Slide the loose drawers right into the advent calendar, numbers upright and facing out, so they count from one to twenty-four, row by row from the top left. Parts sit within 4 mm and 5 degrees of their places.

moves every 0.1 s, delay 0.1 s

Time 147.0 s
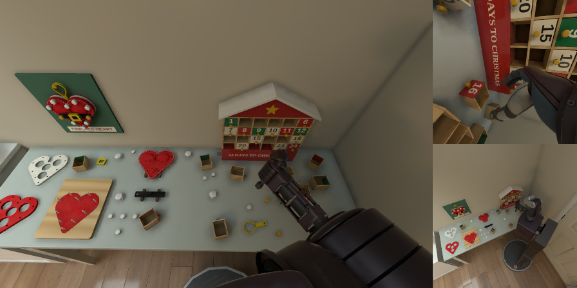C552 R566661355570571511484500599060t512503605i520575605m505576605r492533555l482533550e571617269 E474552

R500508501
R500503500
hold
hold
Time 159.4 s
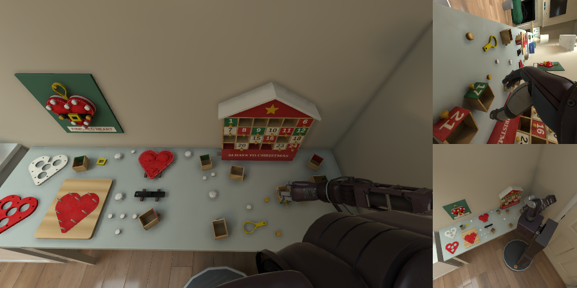C552 R567663328490582557402500482061t512503604i520576606m505576606r491534555l482533549e607570274 E474552

hold
hold
hold
R499509500
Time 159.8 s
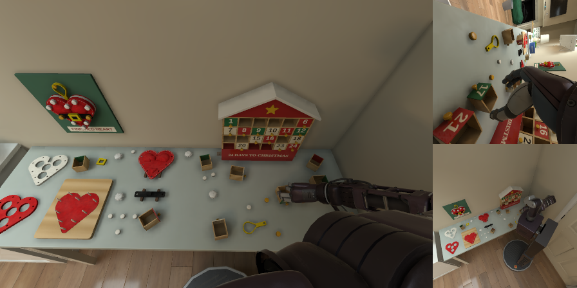C552 R567664328490582556402500482061t512503604i520576606m505576606r491534555l482533549e606572274 E474552

R498519500
R498523500
R498521500t500504500i500496500m500496500l501499501
R499516500
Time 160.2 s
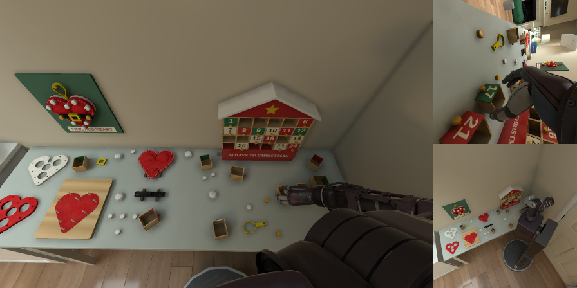C552 R567671328490582557402500482060t512503604i520576606m505575606r491534555l482533549e604578273 E474552

R499511500500500500500i500499500m500499500
Rt501510500i500497500m500496499r500500499l500500499
Rt500504500i500499500m500498500r501500500
Rt500499500m501500500r500500501l500501500
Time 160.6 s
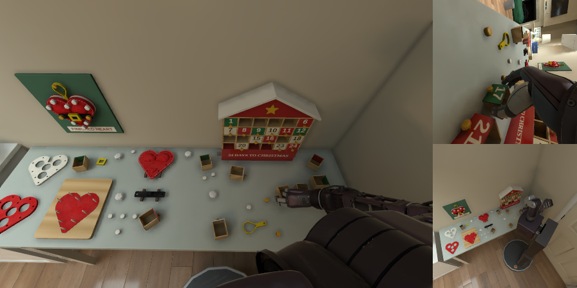C552 R567675328490582556402500482049t513510605i520572606m505571605r492534555l482533550e602583273 E474552

Rt500504500i500496500m500495500r500500501l500500501
R499500500t500504500m500495500
Ri500496500m500495500
Rt500499500i500495500m500501500
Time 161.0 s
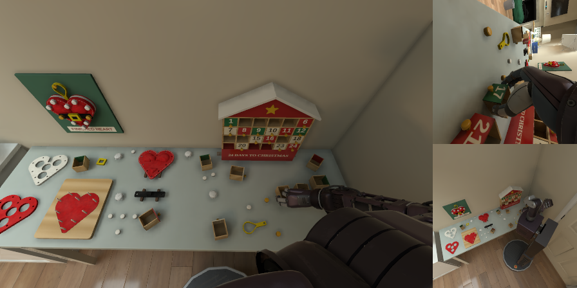C552 R567675328490582556402500482044t513512605i520568606m505568605r492534556l482533550e602583273 E474552

Rt500503500i500498500m500498500
Rt501511499i499496500m500494499r500500498l500500498
Rt502519497i499493499m500491498l501500498
Rt502519497i499492499r500500497
Rt501519496i499490498m500490497l501501498
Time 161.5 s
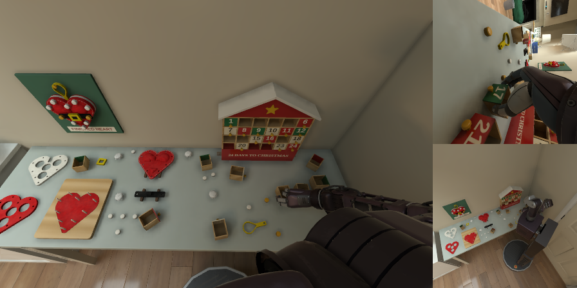C552 R567675328490582556402500482042t513513605i520567606m505567605r492534554l482533549e602583273 E474552

Rr500500498l501500498
Rr500500498l500500498
Ri500491499m499491498r500500498l500500498
hold
R499497500r500500498l500500498
R499488500
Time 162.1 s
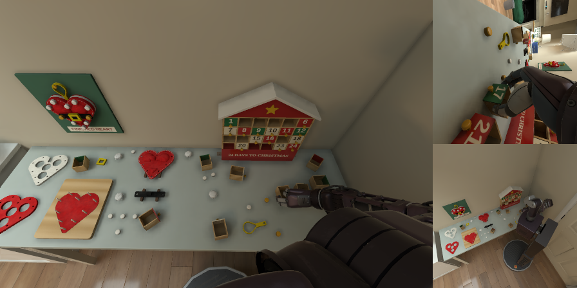C552 R567675328490582556402500482041t513513604i520566605m505566605r492534551l482533546e602583273 E474552

R497477502r500500498l500501498
R491467507502502501500
R485460514504505502500
R484457526504508501500r500501499l500501499
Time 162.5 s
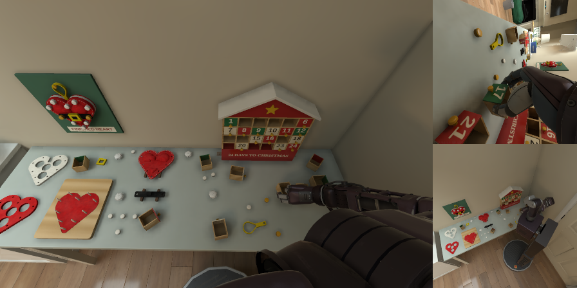C552 R566667329490581557401500483041t513513604i520566605m505566605r492534549l482534543e605576274 E474552

R488458537502510501500
R498459543499510500500
R506463543497508500500e498471525
R507472542497505500500i499491499r499501499e494480527
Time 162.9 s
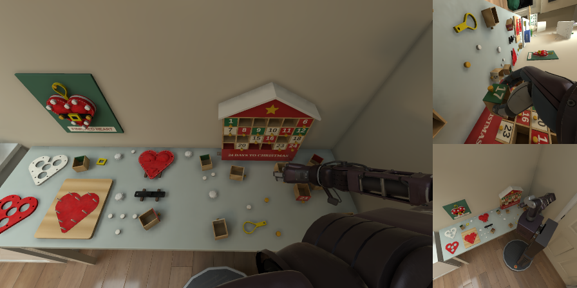C552 R562650342497580560400499495041t513513604i520566605m505566605r492535548l482535543e607565280 E474552

R505482540498503500500e490490527
R502490530e491496521
R501494518500501499500e494498513
R500498507
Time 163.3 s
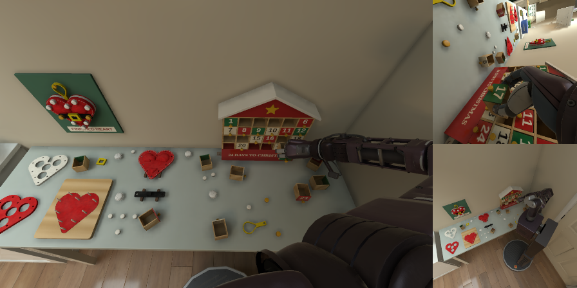C552 R564642357499582557400499500041t513513604i520567605m505566605r491535547l482535542e604559290 E474552

R500499504
hold
R499500501
hold
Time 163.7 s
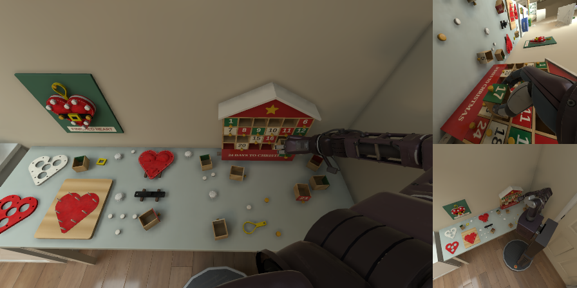C552 R565642360500582557400500501041t513513604i520567605m505566605r491535547l482535542e603559292 E474552

hold
hold
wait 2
R500499500
R500499503500498500500
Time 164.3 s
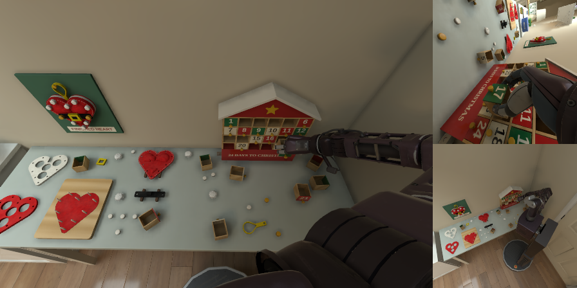C552 R565642360500582557400500501041t513513604i520567605m505566605r491535547l482535542e603559292 E474552

R501499505
R500498506501498499500
R500499505
R499499505
